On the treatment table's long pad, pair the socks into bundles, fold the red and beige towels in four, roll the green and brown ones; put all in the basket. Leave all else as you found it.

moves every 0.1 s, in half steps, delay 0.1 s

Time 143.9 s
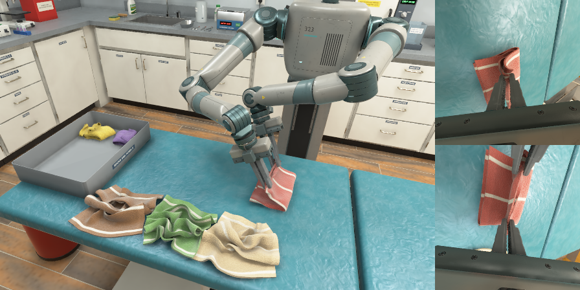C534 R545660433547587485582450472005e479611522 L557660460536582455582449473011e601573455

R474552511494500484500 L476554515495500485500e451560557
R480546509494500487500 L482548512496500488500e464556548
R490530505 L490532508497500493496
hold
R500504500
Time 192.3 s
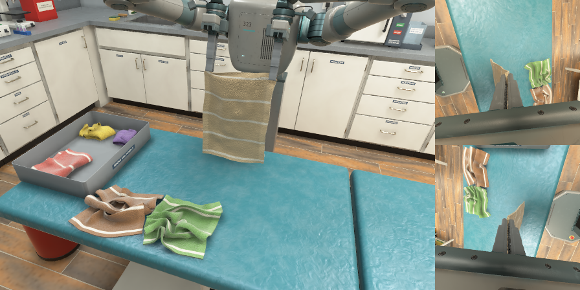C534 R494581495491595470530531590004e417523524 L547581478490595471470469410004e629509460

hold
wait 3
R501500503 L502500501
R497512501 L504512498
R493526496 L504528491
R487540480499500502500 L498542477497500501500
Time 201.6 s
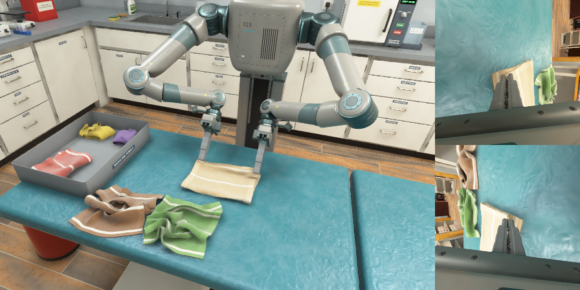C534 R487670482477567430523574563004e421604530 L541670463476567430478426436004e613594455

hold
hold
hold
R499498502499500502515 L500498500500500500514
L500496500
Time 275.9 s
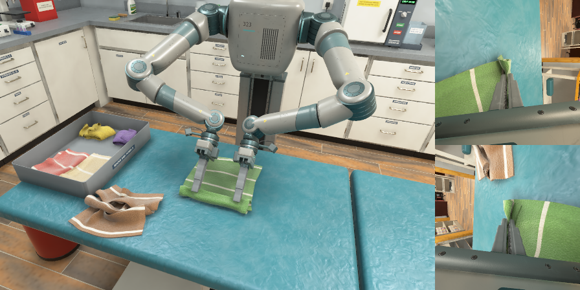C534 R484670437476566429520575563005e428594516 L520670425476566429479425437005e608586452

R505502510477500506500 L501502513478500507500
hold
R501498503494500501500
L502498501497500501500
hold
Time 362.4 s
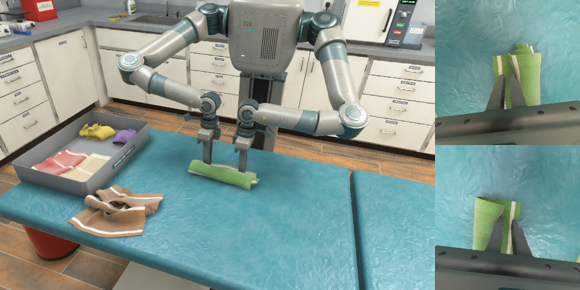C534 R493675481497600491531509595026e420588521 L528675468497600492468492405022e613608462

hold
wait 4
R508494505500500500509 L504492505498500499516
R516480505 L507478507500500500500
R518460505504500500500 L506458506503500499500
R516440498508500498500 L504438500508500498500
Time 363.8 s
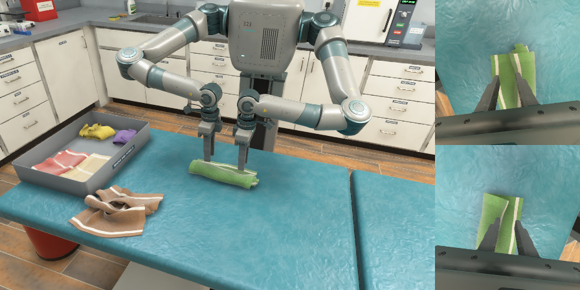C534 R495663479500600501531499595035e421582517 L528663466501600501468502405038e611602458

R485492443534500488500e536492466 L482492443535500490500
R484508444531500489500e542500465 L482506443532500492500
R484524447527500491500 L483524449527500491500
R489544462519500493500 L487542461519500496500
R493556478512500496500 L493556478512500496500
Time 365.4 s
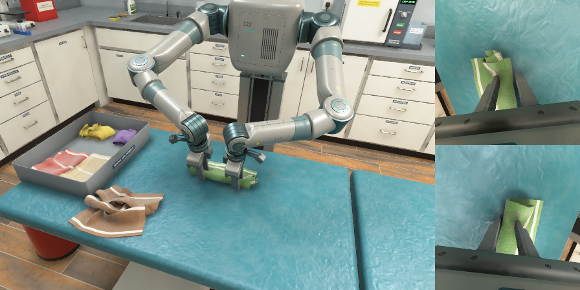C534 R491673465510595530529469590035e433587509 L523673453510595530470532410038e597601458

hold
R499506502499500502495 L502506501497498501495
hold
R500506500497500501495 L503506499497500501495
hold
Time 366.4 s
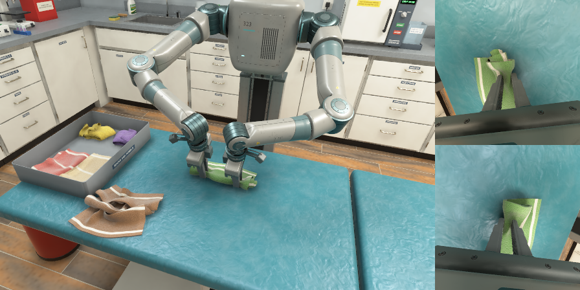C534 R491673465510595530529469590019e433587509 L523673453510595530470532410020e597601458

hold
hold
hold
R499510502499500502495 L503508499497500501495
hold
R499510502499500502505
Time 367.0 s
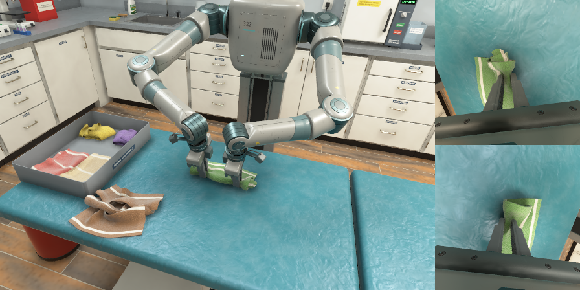C534 R491673465510595530529469590016e433587509 L523673453510595530469532410017e597601458

hold
L503508499497498501495
hold
L503508499500498500505
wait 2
L503508499497500501500
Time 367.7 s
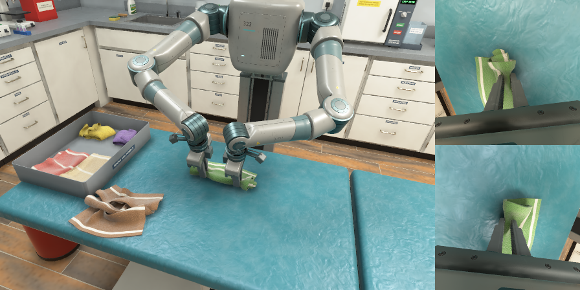C534 R491673465510595530529468590016e433587509 L523673453510595531470532410016e597601458

hold
hold
L503508499497500501505
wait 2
L503508499498498499500
R496508500 L502506497497498501500
R493502488493500503500 L498500484492498502500
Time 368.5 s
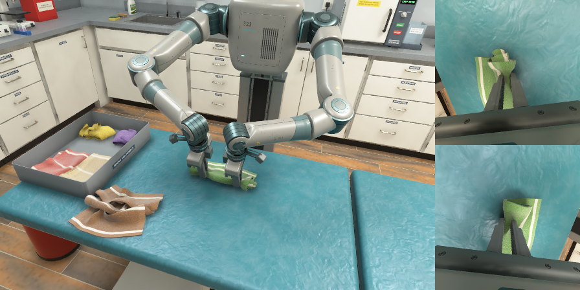C534 R491673465510595530529468590016e433587509 L523673453510595530470532410016e597601458

R489496474485500505500 L495494471485500505500
R484490459472500510505 L489490457474500507505
R481488452462500514500 L490488453463500509500
R485484464457502515505 L492484464456500512505
R490480482454500516500e464474519 L497480479452498514500
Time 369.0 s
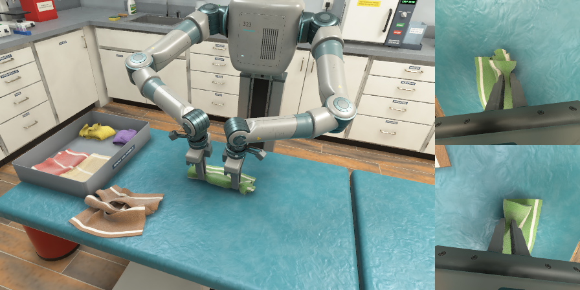C534 R489671459505598517530482594013e432585510 L521671447506598517469518407014e598600457

R497476498454500516505 L500478496452498514505
R500476507452500514500 L506478506452500514500
R504478517452500514505 L507478514454500516505
R507480526452500514500 L509480523454500516500
R508484532454500516505 L511484526454500516500
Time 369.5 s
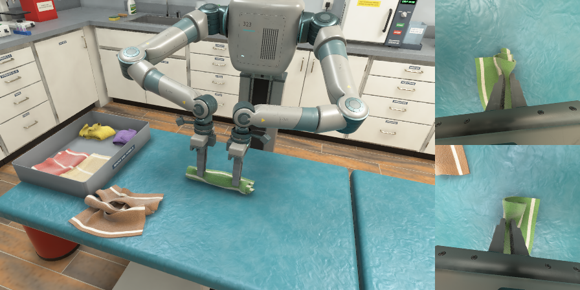C534 R488667458495599486531515594012e424581514 L521667446495599486468485406012e608599457

R509488534454500516500 L511488531454500516500
R510492535455500514500 L513492532452500514500
R510494535455500514500 L512494534452498514505e516530515
R510496535452502514505e511546509 L513498535452498514500
R511502538452502514500 L514502538454498516500
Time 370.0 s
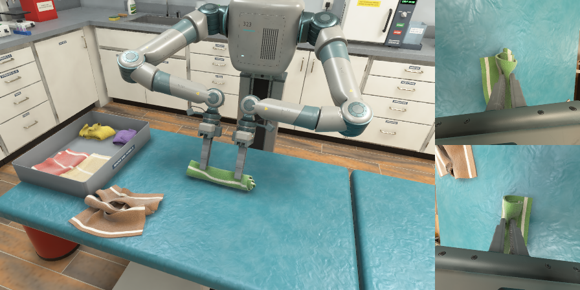C534 R491666465484588454527548583011e422587519 L523666453484587454472451417012e615605460

R513508542452500514500 L514506540454500516500
R516514546455500514500 L517512544455500514500
R516520546461500513500 L515518543461500513500
R514522540467502510500 L514520538467498510500
R510516528480502506505 L509516527478498507500
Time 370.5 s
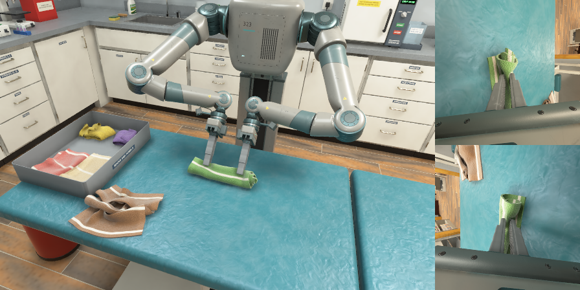C534 R493668472478571433522570568011e426598521 L525668460477571433477430433012e615614465

hold
R500504507494500501500 L503502507
R500502504
hold
hold
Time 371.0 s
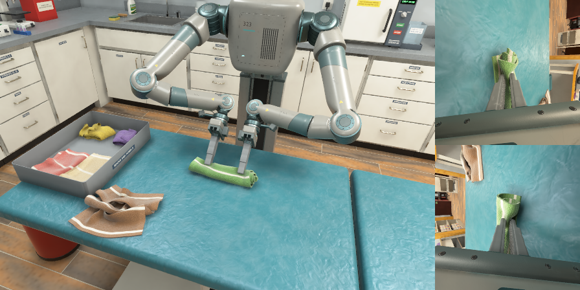C534 R494670475476565428520576562010e429604522 L526670462476566428479425438012e615618468

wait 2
R502502508503500499500 L503502509503500499500
R502502511504500500500 L506504516504500498500
R502502511
R502502508
hold
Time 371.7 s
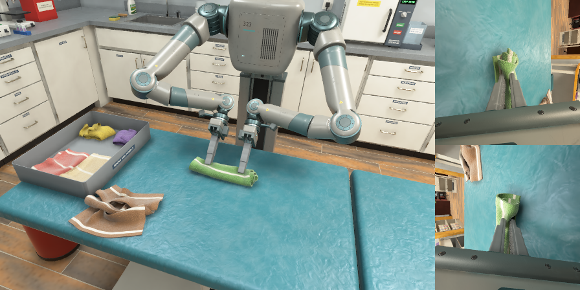C534 R494670476476566429520575563011e429605522 L527670464476567430479426437012e615619468

hold
hold
R501500503501500498514 L502500501500500500513
hold
hold
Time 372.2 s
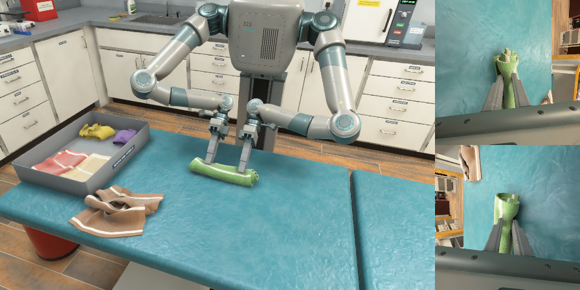C534 R494671477476567429521575563025e429605522 L527671464476567430479426437025e615619468

hold
hold
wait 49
R501496506506500499500 L503496507507500497500
R502494511514500497500 L504494512514500497500
R505490515523500494500e489470491 L506490516523500494500
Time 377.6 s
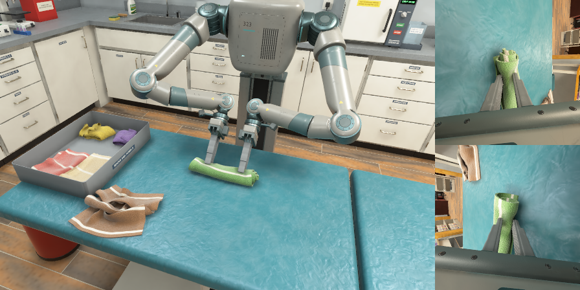C534 R495670477477569431521573565025e428604522 L527670464477569431478428435025e615618468

R506486520530500491500e486460489 L507486519529500492500
R509480520533500490500 L507480519533500490500
R507474519535500490500 L507476519534500488500
R507472514535500490500 L507470514535500487500e497460475
R506468509534500488500 L508466510534500488500e500458474
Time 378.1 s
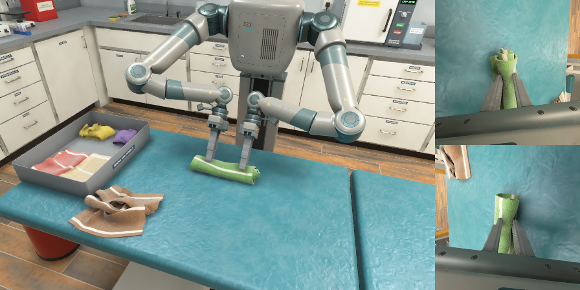C534 R496668480481582446525558578025e426598521 L528668467482582446474443422025e616615466

R509468501534500488500 L516460498533500490500
R510468495531500489500 L524456489530500491500
R516468486530500491500 L537450479527500491500
R519470481530500491500 L545448472526500493500
R522472476528500490500 L552444464524500492500
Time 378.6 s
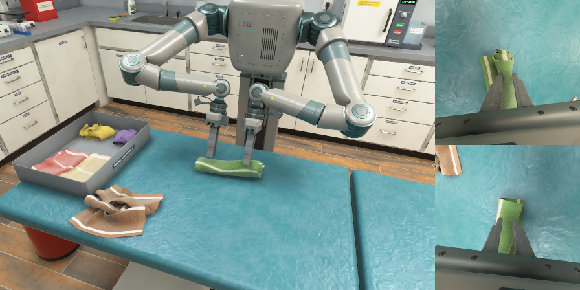C534 R498661479488594467529535589025e424586517 L533659465488593466470464412025e620604460

R524476475528500490500 L554444461524500492500
R524482475527500491500 L551444462520500494500
R525486476524500492500 L548448462518500495500
R526490474522500493500 L546450463515500495500
R528492475522500493500 L544450462512500496500
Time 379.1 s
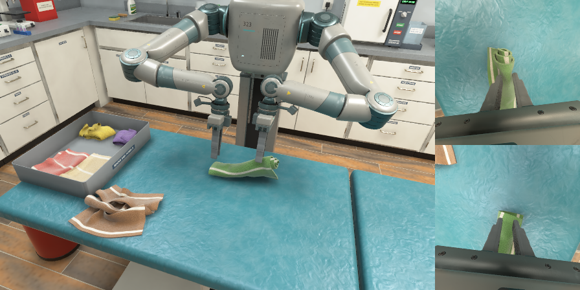C534 R502658474494598483530518594025e426582513 L542649458492597478469477408025e629595457

R528494475522500493500 L541450460510500495500
R530494476522500493500 L538452460509500497500
R526496479518500495500 L534458462509498497500
R521496483513500494500 L528466471
R514498490
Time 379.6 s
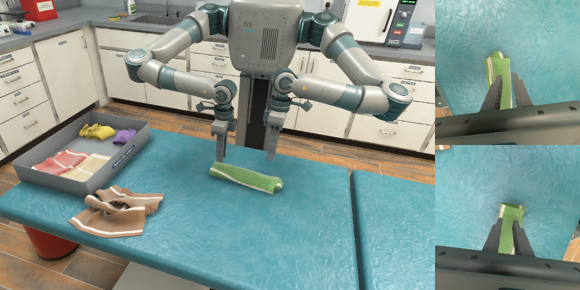C534 R508657468499600498531502595025e433581507 L550640449495599486469485406025e637586456

R508498495504500498500 L510488492
L503494499501500498500
hold
hold
hold
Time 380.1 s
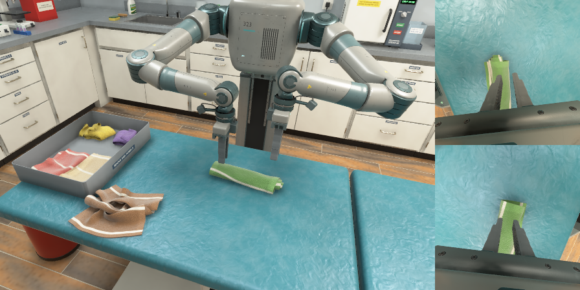C534 R509657467500600500531500595025e434581507 L552638448496599487469487406025e638585456

hold
hold
L498498503
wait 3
R502498501503500499507 L495512504506500499506
R504500498506500499500 L490528508511500498500
R506502494508500498500 L486550510520500494500
R510506492509500497500 L482566512524500492500
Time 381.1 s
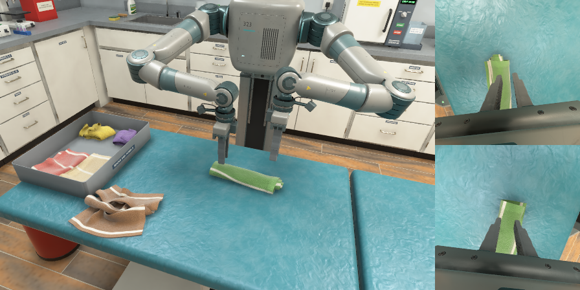C534 R509657467500600501531499595032e434581507 L551640448496599489469489406025e637586456

R510510492512500496500 L480576513530500491500
R510516492513500494500 L479580515530500491500
R510524492518500495500 L480582513530500491500
R509532494520500494500 L480582513527500491500
R508546495519500493500 L485582509522500493500
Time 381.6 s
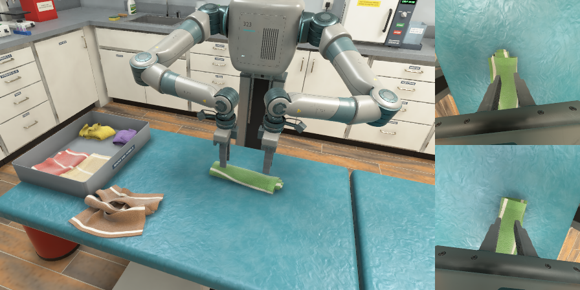C534 R511661465503599511531488594032e439584504 L547656450503599511469511406031e627594457

R506556499515500495500 L489582510518500495500
R503560502509502497500e523532498 L496572507
R502554504 L498558506
R501538506 L502536504
hold
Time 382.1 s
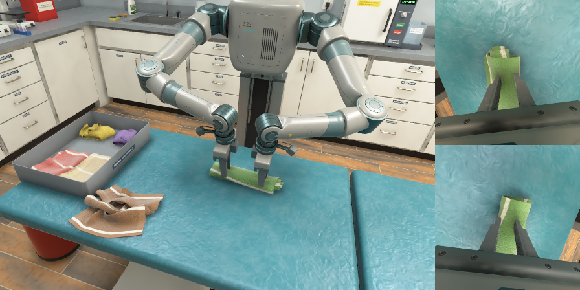C534 R512670465506598520531479593032e443589504 L545670451507598521469522407031e623600459

hold
hold
L499504502
hold
R498508503500500500495 L499504502498500499495
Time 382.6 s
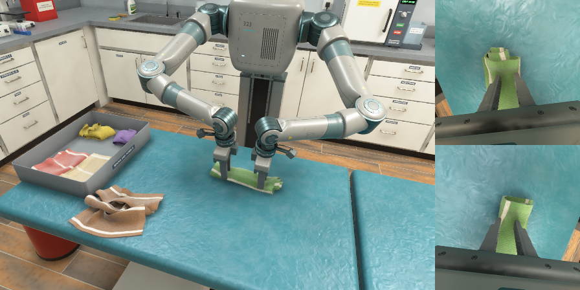C534 R512672465507598520531479593031e443590504 L545672452506598521469522407031e623601459

hold
R496508502500500500495 L500504500497500501495
R496506502500500500495
L501502503499500502495
R496506502499500502495 L501502503500500500500
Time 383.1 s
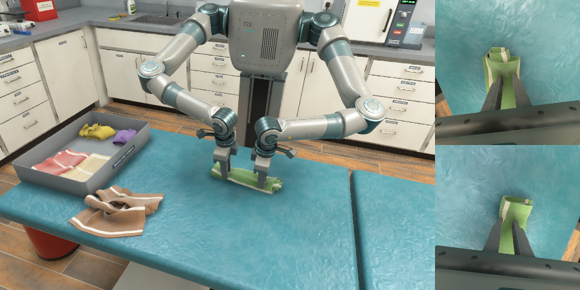C534 R512672465507598520530479593023e443590504 L545672452506598520469521407019e623601459

L502504504500500500495
R495506504499500502495
L502504504498500499495
R495506504501500503495
L503504502498500499497
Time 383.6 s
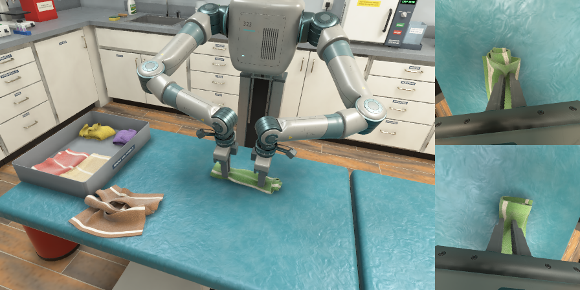C534 R512672465507598520530479593014e443590504 L545672452506598520469521407012e623601459

R496508502501500503496
L503504502501502498497
R496508502499502502497
hold
R495506504499500502497
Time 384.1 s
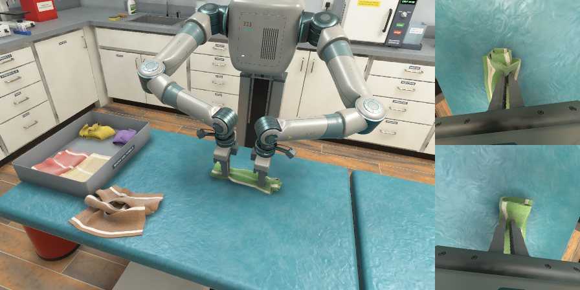C534 R512672465507598520530479593011e443590504 L545672452506598520469521407007e623601459

L503504502498500499497
hold
hold
R495508504500500500497
hold
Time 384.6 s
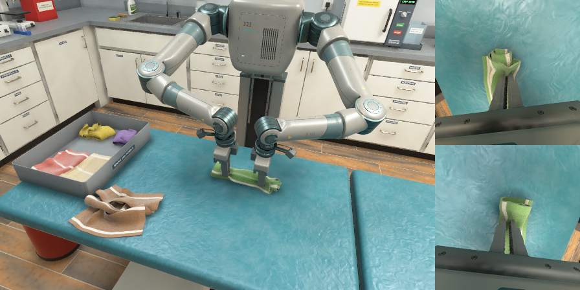C534 R512672465507598519530479593007e443590504 L545672452506598520469521407005e623601459

L503502502501500498505
hold
hold
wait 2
R496502502498500503500 L504496500497500501500
R496494500 L503490499496500500500
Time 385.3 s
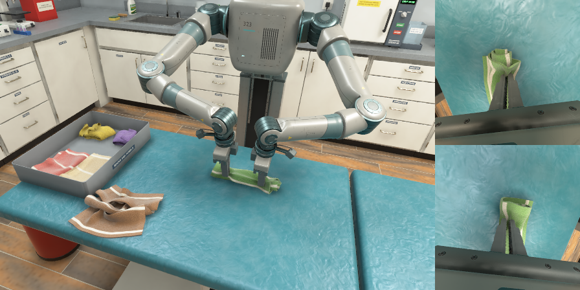C534 R512672465507598520530479593007e443590504 L545672452506598521469521407005e623601459

R493488496495500504500 L500484496493500500500
R492484490492502505500 L499480490493500500500
R492484483491502503500 L496480483492500502500
R489484476491500503497 L495482478492500502500
R489488474491500503500 L493488474491500503500
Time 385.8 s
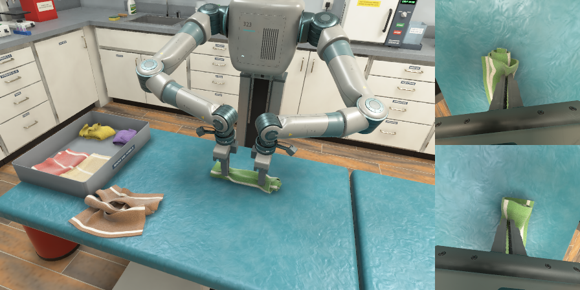C534 R511670463506598516531483594006e442588504 L545670450505598517469518407004e624600458

R490492472491500503500 L491492473491500503500e497486493
R490496475492500505500 L492496476492500502500
R491498480493500503500 L494496480492500502500
R493498488496500502505 L497498486
R496498495
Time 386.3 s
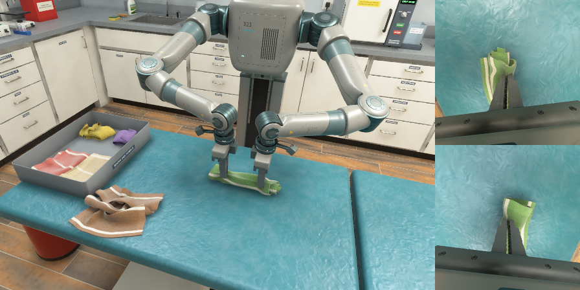C534 R509669457503599511531488594005e442587503 L543668445503599511469512406004e623598457

hold
hold
hold
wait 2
R497496501497500501517 L500496500498500499518
R497496498 L498494499
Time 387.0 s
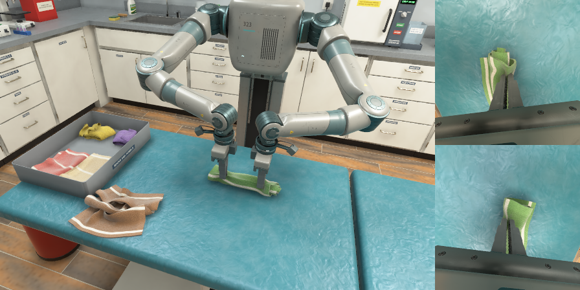C534 R509669457503599510531489594007e442587503 L543668444503599511469511406006e623598457

R498494499
R500496500500500500500
L499498502
hold
hold
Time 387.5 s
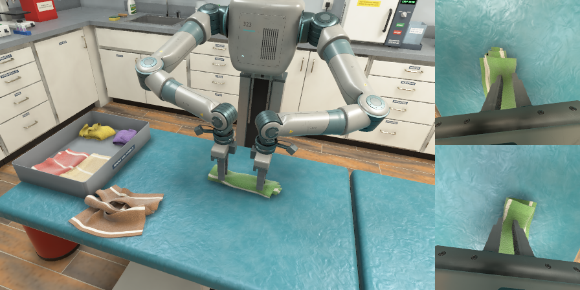C534 R509668456503599510531490594023e442586503 L543668444503599510469510406022e623597457

R501482503497500501500 L501482503497500501500
R502468504493500503500 L500468504493500503500
R506460509486500503500 L505458510488500504500
R515462517481500507500 L510462521481500507500
R531472532477500506500 L521472537477500506500
R546484544474500507500 L527484553474500507500
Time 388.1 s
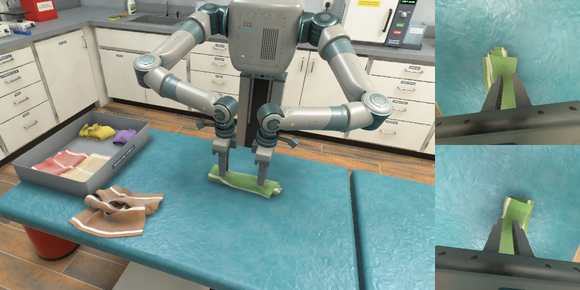C534 R510663458501600503531497595023e440583503 L544662445501600503468503405022e628595457

R552500553474500507500e514504493 L530500560476500508500
R550512551477500506500e522514493 L529512559478500507500
R543520544481500507500 L522522550481500507500
R532524535485500505500 L517524540485500505500
R520518525 L509518527
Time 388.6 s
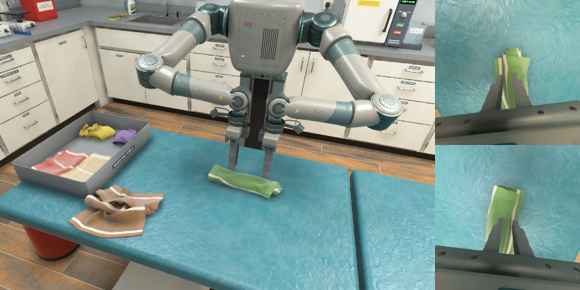C534 R520664466495599486531514594023e444585502 L549663455495599487469486406022e637599461

hold
hold
hold
hold
R493502503500498500492 L497502505500500500492
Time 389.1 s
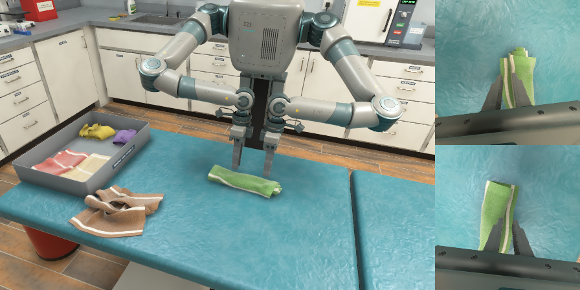C534 R521666468494598484531517593023e445587502 L550665458494599484469483406022e638600462

R487506506 L496506507
R483514508500500500494 L493514507500500500494
R483520508 L493520507
R486526503500500500497 L493524503500500500497
R489530498 L494528498
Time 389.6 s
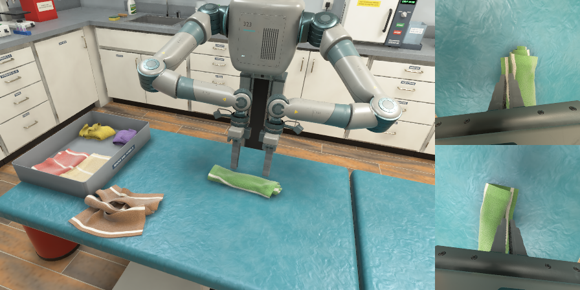C534 R520668469494599484531517594007e443588503 L549667458495599484469483406007e637602463

R493532496 L494530494
R494532494 L497532493
R497526493 L496528495
R499520494 L496522495
R499512497
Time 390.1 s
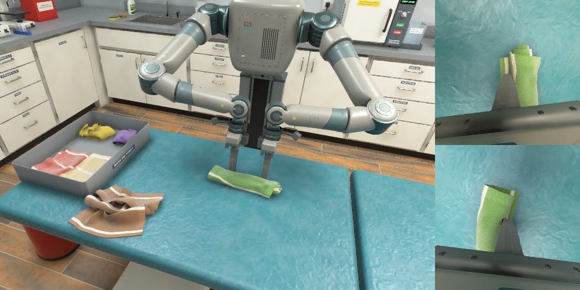C534 R518674468494599484531517594000e443591505 L548673457495599485469484406000e637604464

hold
hold
hold
R497502501500500500531 L500500500500500500532
hold
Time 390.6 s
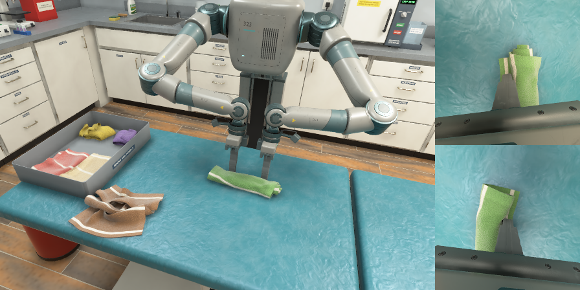C534 R518675468495599484530517594000e443592505 L548675457494599484469483406000e636605464

R499502502 L501500503
hold
hold
hold
hold
R500492507502500501505 L503490507500500500504
